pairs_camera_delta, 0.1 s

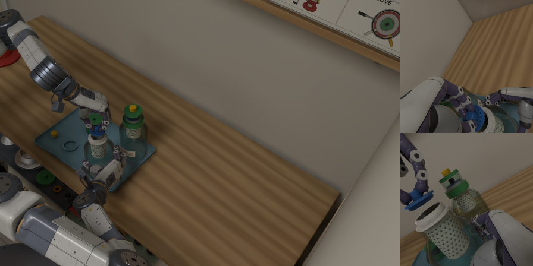R -316 75 1297, -51 -41 76, 85 -38 37, 90, tips 15 -3 124, 21 105 124, 4 98 126, -13 96 121, -28 97 106. L -307 -19 1209, -10 68 72, -97 10 -23, 8, tips 16 -36 124, 23 -60 125, 6 -57 126, -10 -43 56, -22 -42 51. Base. Camera 1111, 11 -68 -72

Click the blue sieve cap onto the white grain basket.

R: position x=+0 y=+0 z=+0 rotation rx=+0.0 ry=+0.1 rz=-0.1 grip=-16 thumb thumb_x=-1 thumb_y=+21 thumb_z=+1 index index_x=+1 index_y=-6 index_z=+2 middle middle_x=+0 middle_y=-8 middle_z=+0 ring ring_x=+0 ring_y=-2 ring_z=+0 little little_x=+0 little_y=+1 little_z=+0 | L: position x=-2 y=+6 z=+8 rotation rx=-0.5 ry=+0.7 rz=-0.7 grip=-8 thumb thumb_x=-1 thumb_y=-8 thumb_z=-2 index index_x=+0 index_y=+2 index_z=-1 middle middle_x=+0 middle_y=+7 middle_z=-3 ring ring_x=+0 ring_y=+0 ring_z=+0 little little_x=+1 little_y=+1 little_z=+1
